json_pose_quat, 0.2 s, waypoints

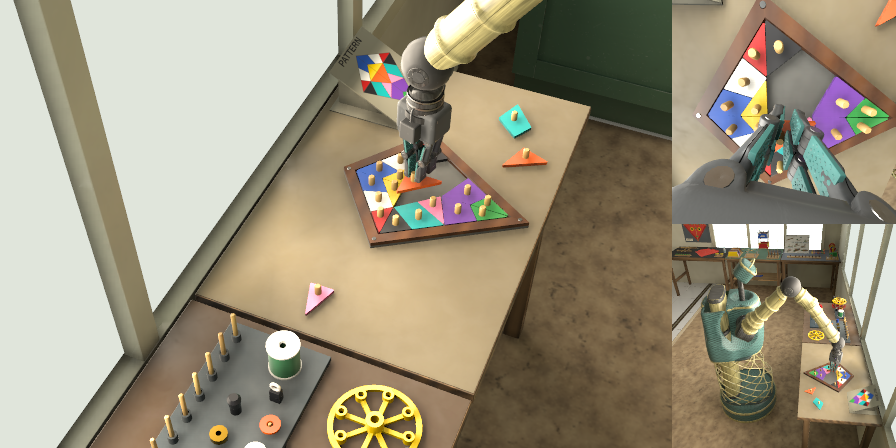R 675 -452 72, 0 0 -100, -89 45 0, 11. Base. Camera 523 787 1281, 16 -65 -74, -97 -23 -2
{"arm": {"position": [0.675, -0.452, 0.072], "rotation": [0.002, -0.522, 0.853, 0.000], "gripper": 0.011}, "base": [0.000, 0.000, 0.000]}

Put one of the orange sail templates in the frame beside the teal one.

{"arm": {"position": [0.675, -0.449, 0.068], "rotation": [0.002, -0.527, 0.850, -0.001], "gripper": 0.007}}
